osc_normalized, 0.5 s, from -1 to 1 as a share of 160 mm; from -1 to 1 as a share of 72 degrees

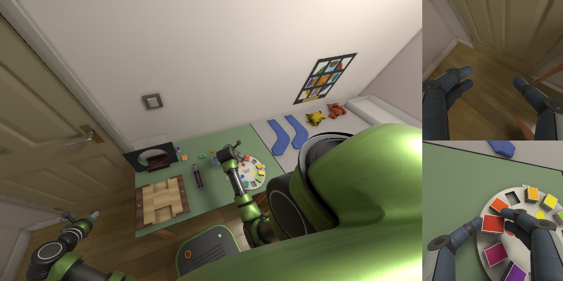R 447 -411 842, -11 -70 -70, -98 -5 20, 28, tips 0 -23 145, 12 20 146, -12 23 147. L 451 447 881, 59 39 -71, 37 -91 -19, 61, tips 0 40 146, 12 -38 147, -12 -38 147. Base. Camera 100 -32 1610, 55 -27 -79, -43 -90 0

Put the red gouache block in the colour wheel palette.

[-0.002, 0.001, -0.016, 0.000, 0.000, 0.000, 0.80, 0.000, 0.000, 0.000, 0.000, 0.000, 0.000, 0.000, 0.000, 0.000, 0.000, 0.000, 0.000, 0.000, 0.000, 0.000, 0.03, 0.000, 0.000, 0.000, 0.000, 0.000, 0.000, 0.000, 0.000, 0.000, 0.000, 0.000, 0.000]
